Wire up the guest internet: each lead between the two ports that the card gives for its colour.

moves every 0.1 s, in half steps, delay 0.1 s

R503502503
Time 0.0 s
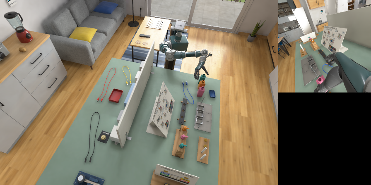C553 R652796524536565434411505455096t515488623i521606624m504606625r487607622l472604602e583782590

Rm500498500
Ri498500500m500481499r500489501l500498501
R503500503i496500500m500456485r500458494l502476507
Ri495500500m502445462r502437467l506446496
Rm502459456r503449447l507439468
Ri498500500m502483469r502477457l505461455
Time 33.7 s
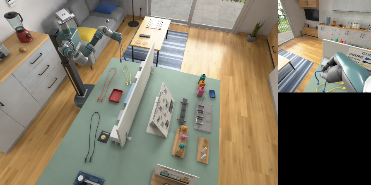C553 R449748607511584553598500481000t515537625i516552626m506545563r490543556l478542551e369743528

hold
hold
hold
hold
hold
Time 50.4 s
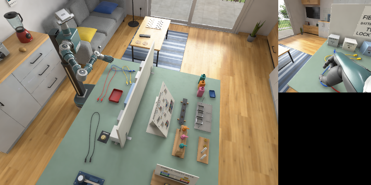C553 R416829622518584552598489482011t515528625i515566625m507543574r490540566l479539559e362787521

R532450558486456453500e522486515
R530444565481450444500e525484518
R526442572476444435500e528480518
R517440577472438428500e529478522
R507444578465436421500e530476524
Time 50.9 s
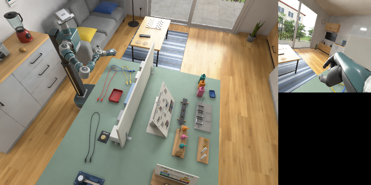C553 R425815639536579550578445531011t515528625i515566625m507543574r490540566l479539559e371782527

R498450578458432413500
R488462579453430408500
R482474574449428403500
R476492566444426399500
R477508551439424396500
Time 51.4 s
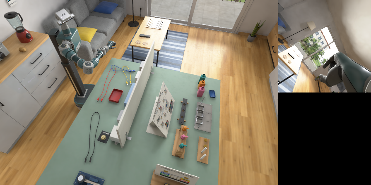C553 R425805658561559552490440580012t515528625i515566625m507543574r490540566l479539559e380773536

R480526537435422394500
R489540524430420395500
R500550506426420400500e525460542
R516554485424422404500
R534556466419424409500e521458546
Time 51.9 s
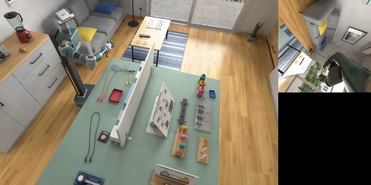C553 R422811665563537568423523560012t515528625i515566625m507543574r490540566l479539559e385764544

R550548451417424416500e518454546
R565534437414428425500e516450550
R574518426411436433500e512448549
R580500418412444440500e510454546
R583482415411450448500e505458541
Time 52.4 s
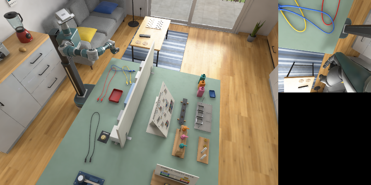C553 R435822651545550574455584470012t515528625i515566625m507543574r490540566l479539559e390753555

R581464417414458457500e505462544
R575448422418468464500e503464541
R566438428425476469500e501468537
R555434436432482473500e500472533
R543434446440488479500e500476530
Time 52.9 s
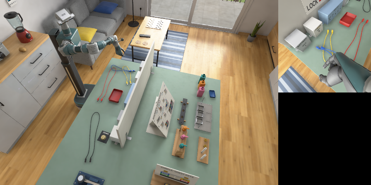C553 R457812627547579539506541409012t515528625i515566625m507543574r490540566l479539559e390741566

R534438457450494484500e499478528
R525446468460496486500e499484523
R516458477469498490500e501494516
R509470483480500494500
R505482493489500497500
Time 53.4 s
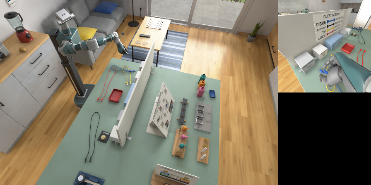C553 R465800616555582512515505401012t515528625i515566625m507543574r490540566l479539559e390738570

hold
hold
hold
hold
B500497494
B501492480
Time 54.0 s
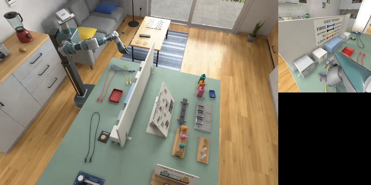C553 R466797615556582508515500401012t515528625i515566625m507543574r490540566l479539559e390737571

B502486463
B503481447
B504476435
B504473428
B504472425
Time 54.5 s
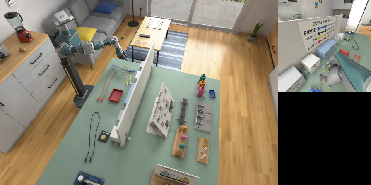C553 R461798580557582499498500400012t515528625i515566625m507543574r490540566l479539559e377737545

B503474427
B503476433
B502480444
B502484457
R501500504 B501491473
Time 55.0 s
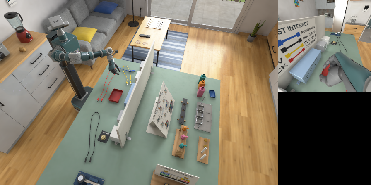C553 R446797534556582487477500403012t515528625i515566625m507543574r490540566l479539559e360737522

hold
hold
hold
hold
hold
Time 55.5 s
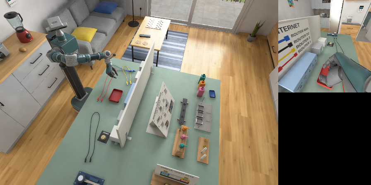C553 R442798526555582484472500404012t515528625i515566625m507543574r490540566l479539559e355737518

hold
hold
hold
hold
Rt500498500i500503501m499500502
Rt499488502i501511502m499500514
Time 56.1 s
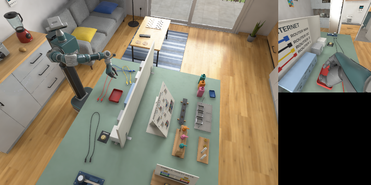C553 R442798526555582484472500404012t515528625i515566625m507543574r490540566l479539559e355737517

Rt500476502i502524502m498517537
Rt500470500i505530500m498548547
Rt501472497i507523498m499560534
Rt500482496i506516497m502546513
hold
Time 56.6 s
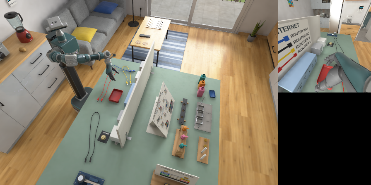C553 R442798525555582484472500404088t515494625i521600626m504594626r490540566l479539559e355737517

Rm502507499
hold
Rm500501500
R497504503t500511501i501495500m500494500
R497514503500500503500t500516501i501490500m500488500
R494532503501500504500t500516501i500490500m500488500
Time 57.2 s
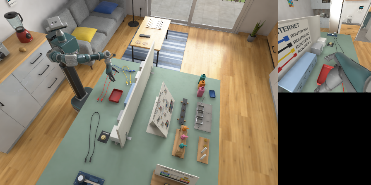C553 R442798526555582484472500404096t515490623i523602626m506605625r490540566l479539559e355737517

R493552504501500507500t500513500m500488500
R490572504503500509500t500514500i500493499m500488500
R490586504502500511500t500513500i500490500m500488500
R487594504504500513500t500511500i500489500m500488500
R487598504504500513500t500503500i500488500m500488500
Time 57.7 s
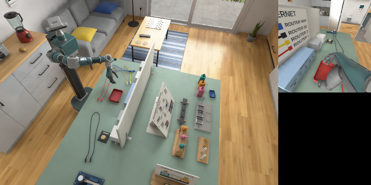C553 R440812526549586486472500404056t515515624i524586625m506585625r490540566l479539559e357744517

R487592504504502513500t500501500i500490500m500495500
R488580505504502510500t500501500i500495500m500496500
R490562504503500509500t500502500i500497500m500498500e508552500
R493542501t500503500i500498500m500497500e503548494
R496524501500500503500t500501500i500499500m500499500
